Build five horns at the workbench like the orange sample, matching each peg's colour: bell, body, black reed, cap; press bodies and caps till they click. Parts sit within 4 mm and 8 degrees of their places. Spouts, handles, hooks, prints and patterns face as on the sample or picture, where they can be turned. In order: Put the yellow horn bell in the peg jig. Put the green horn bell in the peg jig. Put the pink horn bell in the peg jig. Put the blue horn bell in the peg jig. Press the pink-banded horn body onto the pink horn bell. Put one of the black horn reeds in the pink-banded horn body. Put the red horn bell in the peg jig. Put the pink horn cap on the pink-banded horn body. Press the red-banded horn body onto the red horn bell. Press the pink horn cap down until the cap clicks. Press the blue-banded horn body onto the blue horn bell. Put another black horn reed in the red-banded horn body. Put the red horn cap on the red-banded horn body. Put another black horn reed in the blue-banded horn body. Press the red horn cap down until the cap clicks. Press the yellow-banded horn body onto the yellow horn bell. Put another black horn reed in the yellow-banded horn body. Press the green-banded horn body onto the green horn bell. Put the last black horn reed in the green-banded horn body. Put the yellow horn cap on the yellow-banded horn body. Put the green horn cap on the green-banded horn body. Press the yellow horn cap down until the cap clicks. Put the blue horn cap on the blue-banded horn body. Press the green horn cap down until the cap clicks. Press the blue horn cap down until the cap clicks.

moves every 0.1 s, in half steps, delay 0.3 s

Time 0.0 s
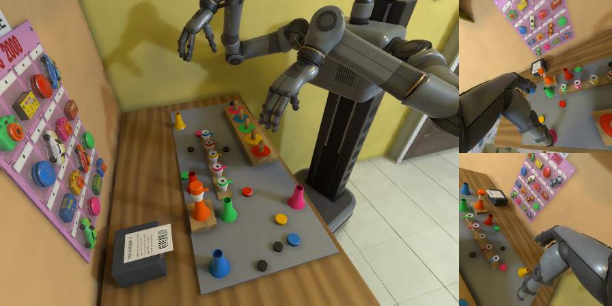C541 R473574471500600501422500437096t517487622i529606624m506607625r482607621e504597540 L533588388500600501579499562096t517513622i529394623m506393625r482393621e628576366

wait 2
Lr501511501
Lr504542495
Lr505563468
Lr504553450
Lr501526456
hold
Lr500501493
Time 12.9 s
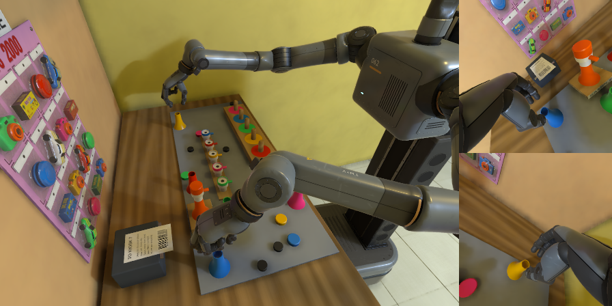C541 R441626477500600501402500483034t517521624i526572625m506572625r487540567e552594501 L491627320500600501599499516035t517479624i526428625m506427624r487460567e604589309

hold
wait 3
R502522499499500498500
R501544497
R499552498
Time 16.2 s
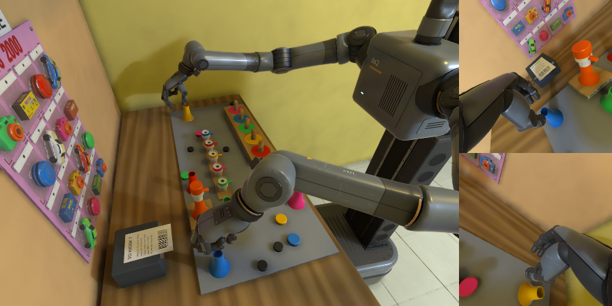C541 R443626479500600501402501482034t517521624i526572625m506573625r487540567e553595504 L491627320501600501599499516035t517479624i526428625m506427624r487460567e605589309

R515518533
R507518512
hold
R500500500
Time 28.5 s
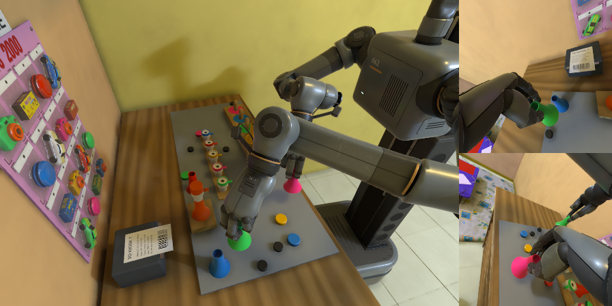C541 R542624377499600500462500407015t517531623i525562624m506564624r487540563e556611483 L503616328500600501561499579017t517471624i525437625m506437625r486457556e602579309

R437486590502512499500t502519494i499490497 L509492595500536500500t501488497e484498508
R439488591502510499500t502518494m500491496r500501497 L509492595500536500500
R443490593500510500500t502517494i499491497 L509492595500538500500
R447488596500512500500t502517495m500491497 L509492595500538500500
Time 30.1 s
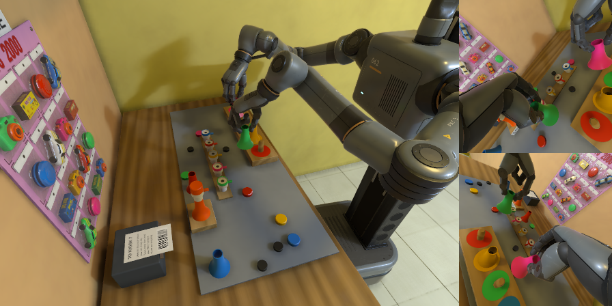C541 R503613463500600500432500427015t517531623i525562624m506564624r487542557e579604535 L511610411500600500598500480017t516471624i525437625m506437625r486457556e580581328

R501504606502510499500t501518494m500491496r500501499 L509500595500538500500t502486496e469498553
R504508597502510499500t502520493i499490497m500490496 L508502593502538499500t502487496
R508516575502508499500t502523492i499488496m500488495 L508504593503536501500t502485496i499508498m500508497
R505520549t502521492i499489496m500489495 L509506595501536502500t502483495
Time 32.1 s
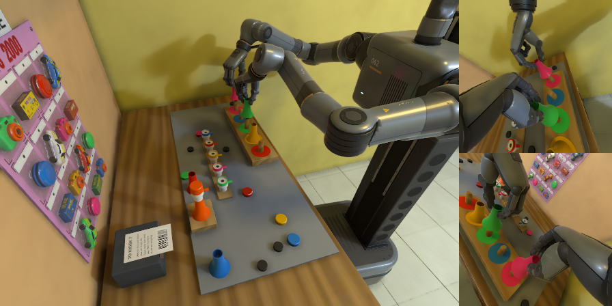C541 R504618498499600501423500436016t517531623i525562624m506563624r486543556e598604545 L516618462500600500563500423017t516470623i525437625m506437624r486457556e566584360

R500550500 L500548500502502499500t501488497e504516495
R500536500t501514496i500494498 L502536499m500506498
R500526500m500493497 L501528497500500500500
R502520499 L500522500t502486496m500507497
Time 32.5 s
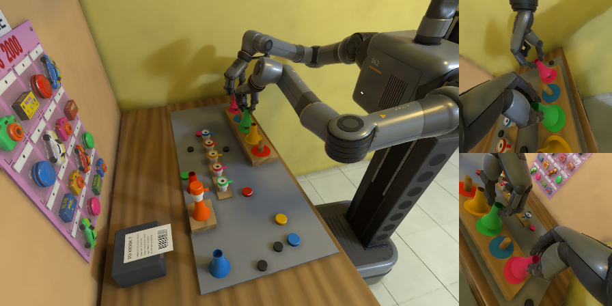C541 R504629498496600504423500436016t517530623i525562624m506563624r486543556e602608545 L516629462501600501563500422017t517470623i525437625m506437624r486457556e567588359

R502512499
Rt501516495i500493498m500492497
R498506501t502518494i499492497m500491496 L500506500t502483495i499508498m500508497
Rt502521493i499490497m500490496 Lt502480494i499509497m500509496
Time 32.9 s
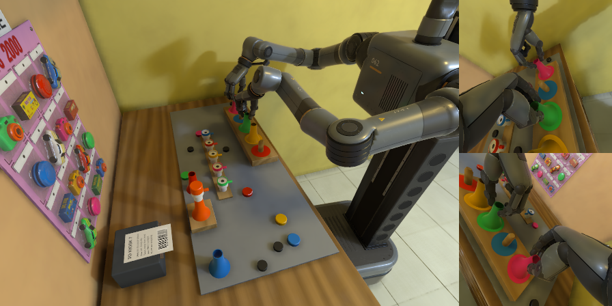C541 R504633498496600504423499436016t516530623i525562624m506564624r486543556e603610544 L516633462500600501563501422017t516470623i525437625m506437624r486457556e567590359

Rt502517495i499492498m500492497 L500504500t502484495i499508498m500508497
R498502501t501506498i500498499m500497499 L500502500t501495499i500503499m500503499
R498500501t500499500i500501500m500501500 L500500500t500501500i500499500m500499500
Rt500498500i500502500m500501500 Lt500502500i500498500m500499500
Rt500498500i500502500m500502500 L500500500t500502500i500498500m500498500
Rt500498500i500503500m500503500 Lt500502500i500498500m500498500
R500496500t500495500i501506500m500506500r500499502 L500496500t500505500i501494500m500494500r500501502
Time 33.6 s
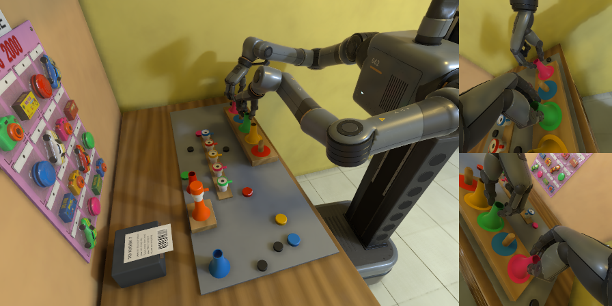C541 R504633498496600504423500436018t517529623i525563624m506564624r486543556e603610545 L516633462500600501563500422019t516472624i525436625m506436624r486457556e567590359

R500476500t500494500i501507500m500506500r500499505 L500476500t500506500i501493500m500493500r500501505
R500452496r500499505 L501452497r500501505
R498434479m500502500r500499505 L497432481500498500500t501502500r500501505
R494430458502498499500t500497501i500503501m500503501r500499505 L494428458500496500500r500501505
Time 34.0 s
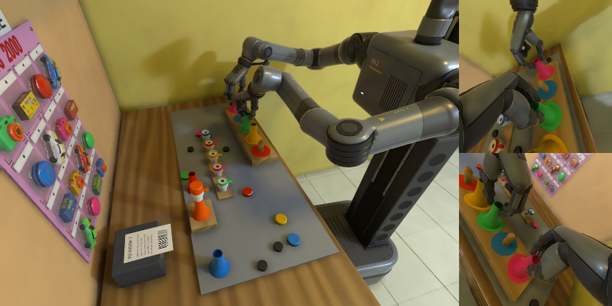C541 R504633498496600504423500436026t517525623i525568624m506569624r487542557e603609545 L516633462501600501563500422027t516475624i525432625m506432624r487458557e567590359

R490452429501496497500t500496501i500504501m500504501r500499505 L488444430500492500500r500501505
R485476406499494498500t500496500i500504500 L483468407500490500500
R483494394497494499500 L481484395500490500500
R482502392497494499500m500501500 L480492393500490500500e530492428
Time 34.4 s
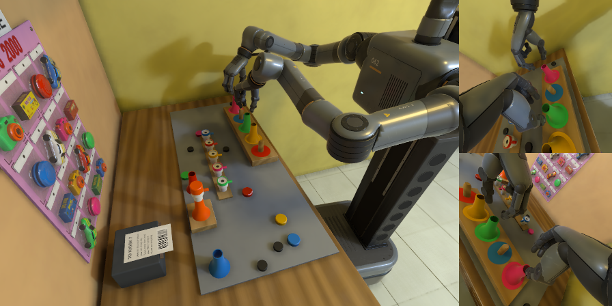C541 R503619492496600504424500435036t516520624i526573625m506573624r487541564e594604544 L515619456500600501565501424035t517479624i526428625m506428624r487459564e567584353

R482506392497494499500 L483496394499488498500
R483506394500494500500 L484494396499488498500
R484508393500492500500 L483496394497488499500
R483508394497492499500 L481496395498490501500
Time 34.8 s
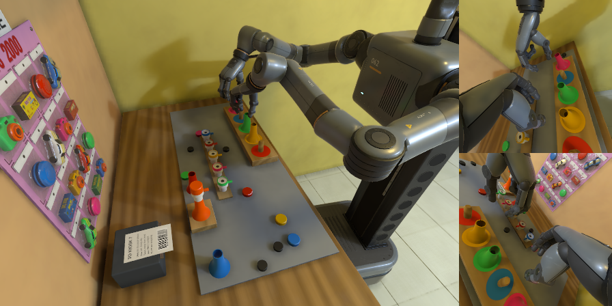C541 R499618469498600503427501432042t516517623i526576624m506576625r487541566e580604535 L511615434500600501571501429035t517479624i526428625m506428624r487459566e574583337

R482510392497494499500 L480496393500490500500
R483510394498494501500 L483496394499488498500
R484510393498494501500 L483498394499488498500e544484454
R483512394497494499500 L484498396500488500500
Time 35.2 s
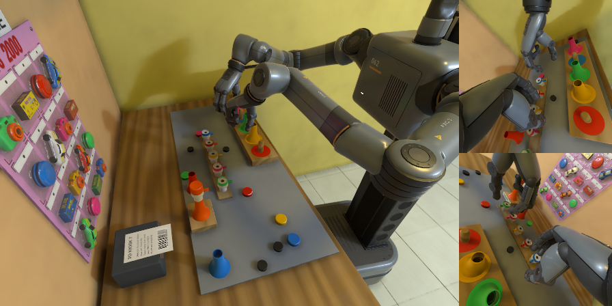C541 R496620446499600503431501428042t516517623i526576624m506576625r487541566e567606522 L507614411500600501576501435035t517479624i526428625m506428624r487459566e583583324

R484516396497494499500 L483500394498488501500
R484518396498494501500 L481500395498490501500
R483522398498494501500 L481502395499490498500
R484526409497494499500 L482502397499488498500
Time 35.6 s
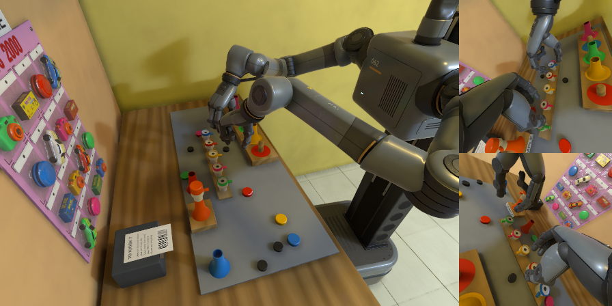C541 R492622423499600502434501425042t516517623i526576624m506576625r487541566e558606505 L503614387500600501582501443035t517479624i526428625m506428624r487459566e592580315

R490530433 L484504396500488500500
R493530461 L483504394500488500500
R496520484498500501500 L484508396498490501500
R498508496 L482510397498490501500e518494491
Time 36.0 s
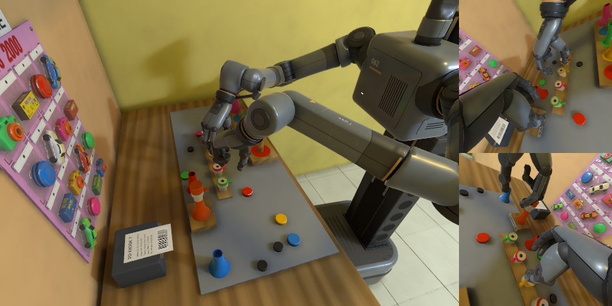C541 R489627402500600502438501422042t516517623i526576624m506576625r487541566e553605489 L499615364500600501586500450035t517479624i526428625m506428624r487459566e599579310

L482514397500488500500e511496494
L483520398500488500500e505502497
L484532405498490501500e500508500
L485538415498490501500e496508502
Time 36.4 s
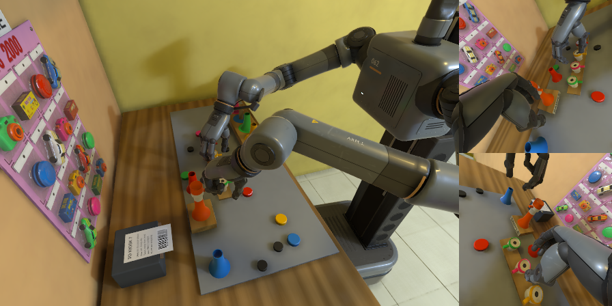C541 R488631398499600501438501422042t516517623i526576624m506576625r487541566e553605487 L495616341500600501590500457035t517479624i526428625m506428624r487459566e603578309

L490540442e493512504
L495538469
L498524488498498501500
hold
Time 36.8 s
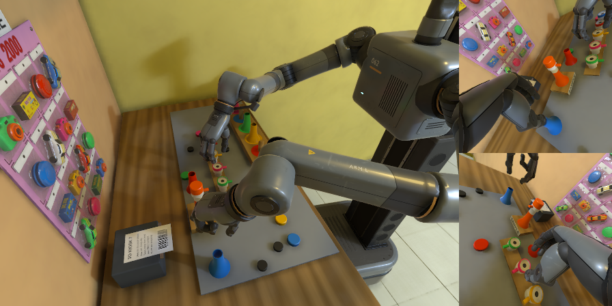C541 R488631398499600501438501422042t516517623i526576624m506576625r487541566e553606488 L491624322500600501593500464035t517479624i526428625m506428624r487459566e602581309

hold
hold
hold
hold
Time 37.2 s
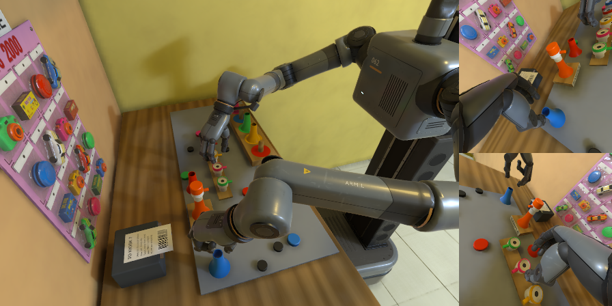C541 R488631398499600501438501422042t516517623i526576624m506576625r487541566e553606488 L491628319500600500594500465035t517479624i526428625m506428624r487459566e602582309

R502520499 L501520502502500499500
R502540499500498500500 L502540504
R500548500 L501548502
R500542500 L500542500
R500532500 L500532500
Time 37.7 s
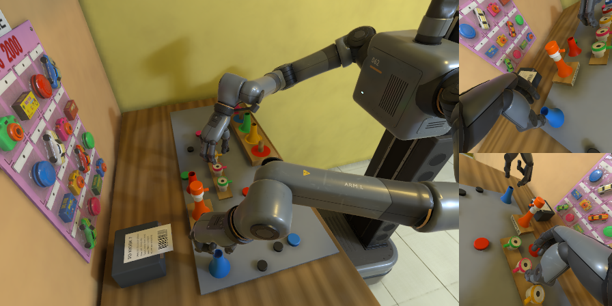C541 R488635398499600501438501421042t516517623i526576624m506576625r487541566e554607488 L491632319500600501594500465035t517479624i526428625m506428624r487459566e602584309

R501524502 L502524499
hold
R500504500
hold
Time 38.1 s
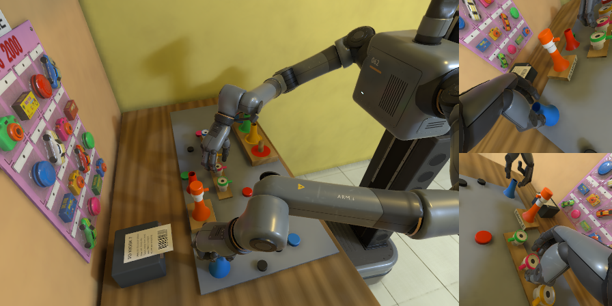C541 R488643398499600501439501421042t516517623i526576624m506576625r487541566e556610488 L491640319500600501594500465035t517479624i526428625m506428624r487459566e602587310

hold
L500500500
hold
Rt500506500i500495500m500494500 Lt500494500i499506500m500505500
Rt500511500i499490500m500489500 L501502502t500489500i499511500m500511500
R500502500t500512500i499489500m500488500 Lt500495499i500503499m500502499
Rt500510500i499490500m500495500 Lt501482495i499508497m500508497r500500498
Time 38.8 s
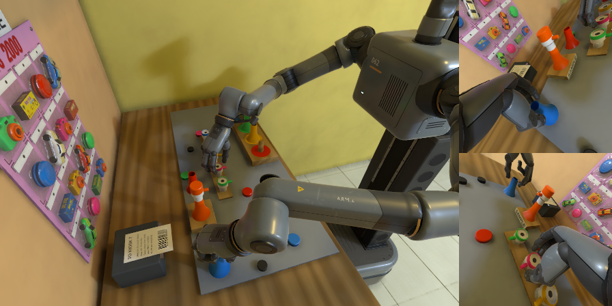C541 R488643398499600501439501421040t516518623i526575624m506575625r487541566e556610488 L491640319500600501594500465033t517478624i526429625m506428624r487459566e602587310

Rt501511497i500497499m500495497r500500499 Lt500497499i500503499m500502499r500500501
R501502502t503525491i499491496m500489494r500500497 Lt501484496i499511498m500510498r500500499
R501490502t505539483i499483494m500481491 L498488501t504471488i498518495m500516494r500500497
R501464502t504532487i499484495m500483493r500500497 L499464503t505463482i498521492m500519491r500500497
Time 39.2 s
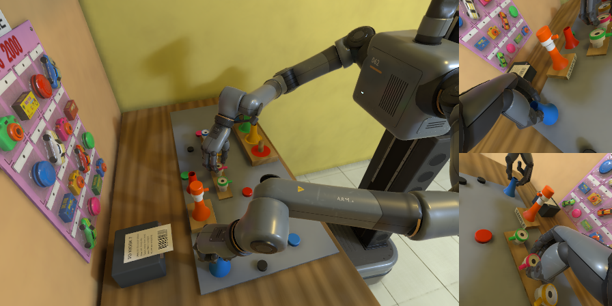C541 R488643398499600501439500421027t516524624i525568625m506568625r487541566e556610488 L491640319500600501594500465018t517469622i525435624m506434623r487459565e602587310

R502436512t503528490i499485496m500484494r500500497 L505442518500502500500t505465483i498519493m500517492r500500497
R507418530t503524491i499487496m500486494 L512428541500504500500t505467485r500500497
R511422555r500500497 L517436568499506498500t505471487i499517494m500516493
R514438583t503527490i499486496m500485494 L522452588499508498500t505474490i499516495m500515494r500500497e508478494
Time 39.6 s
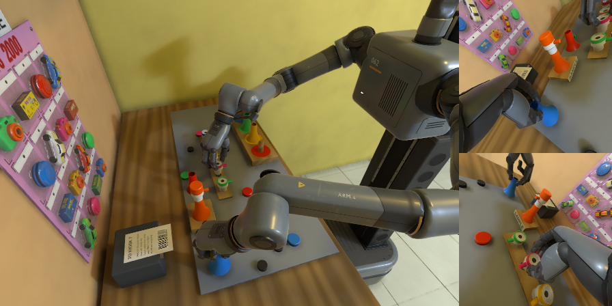C541 R488636399499600501439501421025t517527623i525568624m506569624r487541562e555608489 L491634321500600501593500464015t516468622i525437624m506436624r487459563e603585309

R515458598500498500500t504531488i499484495m500483493r500501497 L524470601500510500500t504477492i499513496m500513495r500499497e506482495
R516468604t504534485i499483494m500481492 L525478604500510500500t504480493i499512496m500511496
R517472606t505536485i499482494r500501498 L525480604502508499500t503483494i499511496m500510496r500499498
R517474606r500501498 L526482601502508499500t503485495i499510497m500508497r500499498
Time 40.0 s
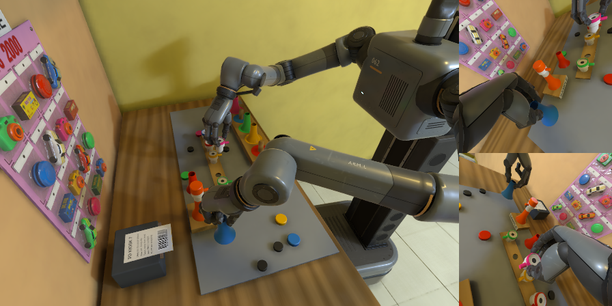C541 R491623415499600501439500421025t517527623i525568624m506568624r487541559e556606501 L496623338500600500591500459016t517468623i525437625m506436624r487459559e604580308

R517476606 L526482601500510500500i499509497
R518478608 L524482598500510500500r500499499
R518478608501498497500 L520484585502508499500t502482495i499510497m500509497
R518478608e548480565 L516490564502506499500t502481494i499511496m500509496
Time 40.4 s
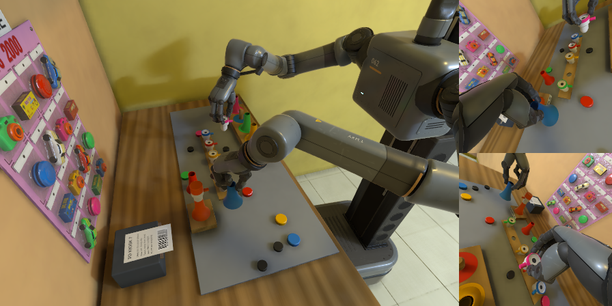C541 R494617438499600501439500421024t516527623i525568624m506568624r486542557e564605518 L501619361501600500588500453016t517469623i525437625m506436624r486458557e602580309

R517478606 L509494538t502480493m500510496
R517478606 L503496514
R517482606 Lm500509496
R517484606502498499500
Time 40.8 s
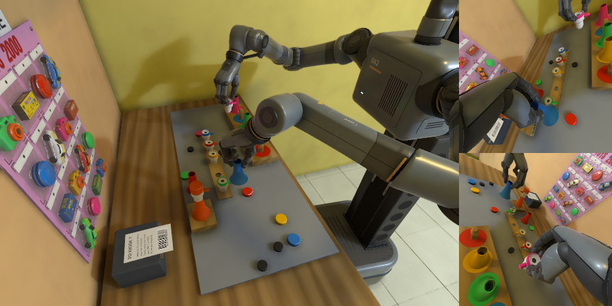C541 R498612461500600501440500420024t516527623i525568624m506568624r486542556e574602532 L505616375501600501586500449016t517469623i525437624m506437624r486457556e599580311

R517488606 L500500500
R516492604
R514502587
R509514561
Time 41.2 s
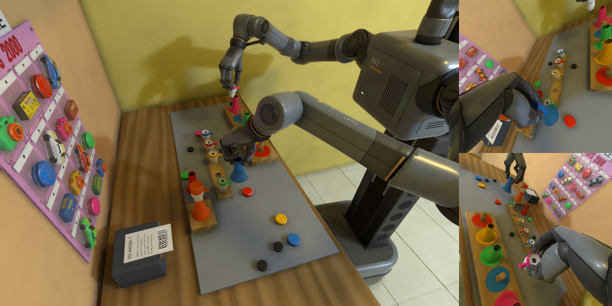C541 R502608484500600501440501420024t516527623i525568624m506568624r486542556e585599541 L505616375501600501586500449016t517469623i525437624m506437624r486457556e599580311

R505516536
R502510512t504530488i499485495m500484493r500501500
Rt503525492i499488497m500486495
hold
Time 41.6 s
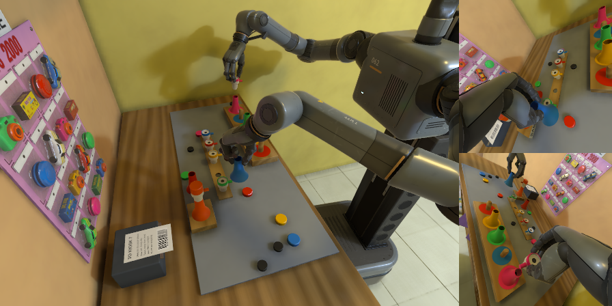C541 R504610498500600501440501420024t516527623i525568624m506568624r486542556e593600545 L505616376501600501586500449016t517469623i525437624m506437624r486457556e598580311

R500498500
hold
hold
hold
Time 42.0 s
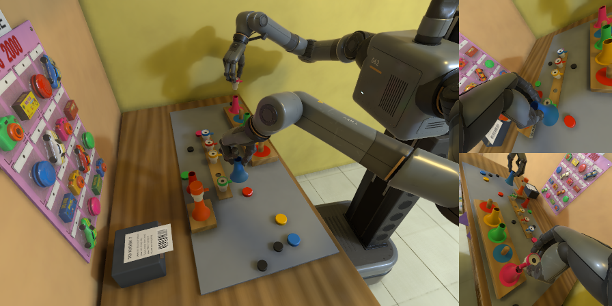C541 R504610498500600501440501420025t516527623i525568624m506569624r486543556e593600545 L505616375501600501586500449016t517469623i525437624m506437624r486457556e598580311

R500516500499494498500
R499530503497488495500
R497540504497490495500 Lm500510495
R498538501496494497500
R500532500499496498500
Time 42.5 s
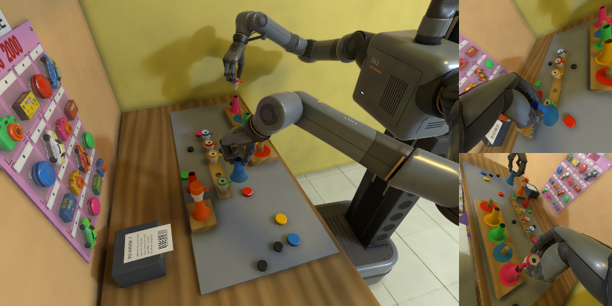C541 R504613498501600501443501418025t516527623i525568624m506569624r486543556e592601544 L505616375501600501586500449016t517469623i525437624m506437624r486457556e598580311

R500520500 Lt503479493i499512497m500511496
R500508500 Lt503478492i499512496
Lm500511495
Lt503479493m500511495
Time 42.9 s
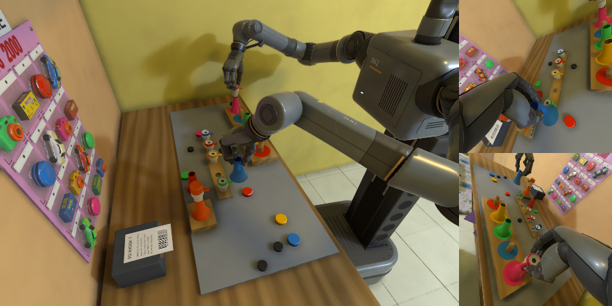C541 R504620499504600500447502415025t516527623i525568624m506569624r486543556e593603543 L505616375501600501586500449016t517469623i525437624m506437624r486457556e598580311

Lt503481493i499511496m500510495
R500500500
R500504500 Lt503482494i499510497m500509496
R500510500 Lt503480494
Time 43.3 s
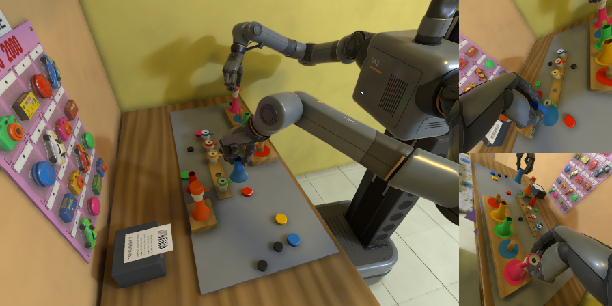C541 R504621499504600500447502415025t516527623i525568624m506569624r486543556e593603543 L505616375501600501586500449016t517469623i525438624m506437624r486457556e598580311

R498516501 Lt503479493i499511497m500510496
R498522501t504529489i499485495m500484493 Li499511496
R496530502t504532487i499483495m500482493
R495536503t505536484i499481494m500481492 Lt502481494
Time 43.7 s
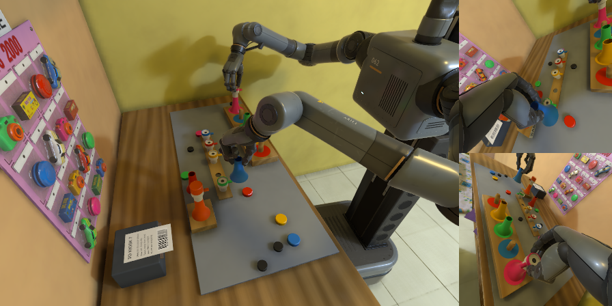C541 R504621499503600500447501415025t516527623i525568624m506569624r486543556e593604543 L505616375501600501586500449016t517470623i525438625m506437624r486457556e598580311

R495538503i499482494 Li499510497m500509496
R494540505t505537484
R494540505500500496500
R496536505
